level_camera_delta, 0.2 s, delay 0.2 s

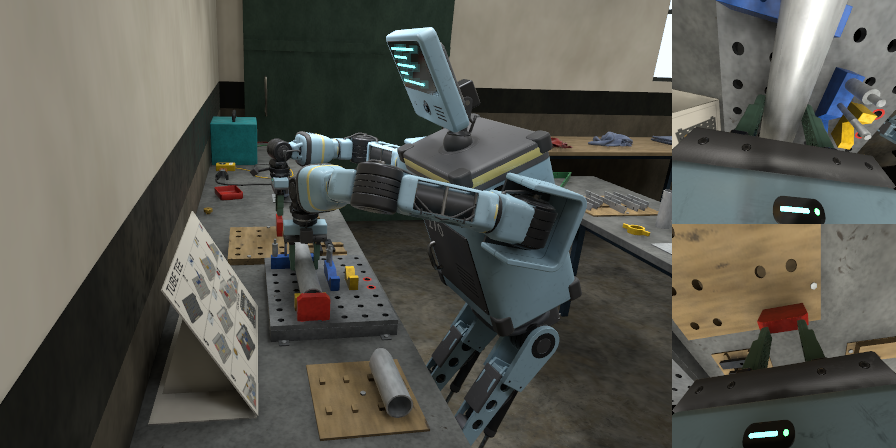R -175 543 1700, 0 100 0, -22 0 98, 38. L -65 557 1271, 0 100 0, 99 0 16, 50. Base. Camera 649, 1 33 95, 100 -4 0

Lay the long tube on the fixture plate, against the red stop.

R500500500 L500500500500500500519 B500500500
